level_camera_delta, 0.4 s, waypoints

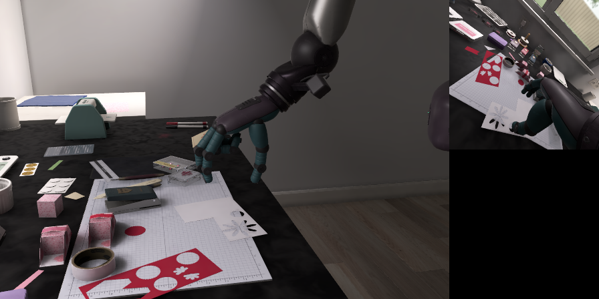R 11 250 662, -12 99 -2, -97 -13 -19, 66, tips 15 6 124, 24 88 125, 6 88 125, -10 40 66, -22 39 60. Camera 344, 0 30 95, 100 0 0

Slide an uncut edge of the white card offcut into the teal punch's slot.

R506580515500479486500t500500500i500500499m500501500l500500500
